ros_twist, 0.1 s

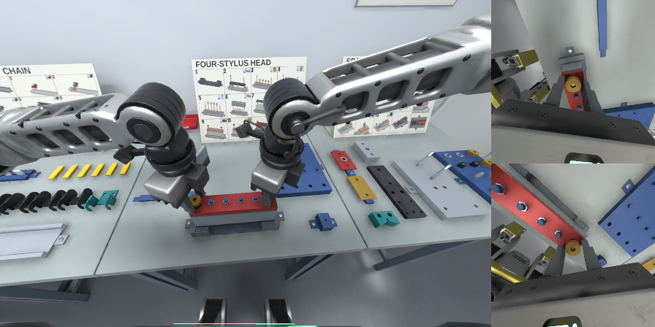R 315 -57 989, 0 0 -100, 86 -52 0, 33. L 301 113 989, 0 0 -100, 94 -34 0, 33. Base. Head 0 48. Camera 119 0 1309, 67 0 -74, 0 -100 0

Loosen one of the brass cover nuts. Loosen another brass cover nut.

right_twist: {linear: {x: 0.000, y: 0.000, z: 0.000}, angular: {x: 0.00, y: 0.00, z: -1.86}}
right_gripper: {position: 0.033}
left_twist: {linear: {x: 0.000, y: 0.000, z: 0.000}, angular: {x: 0.00, y: 0.00, z: -1.86}}
left_gripper: {position: 0.033}
cmd_vel: {linear: {x: 0.000, y: 0.000}, angular: {z: 0.00}}
head: {pan: 0.00, tilt: 0.00}
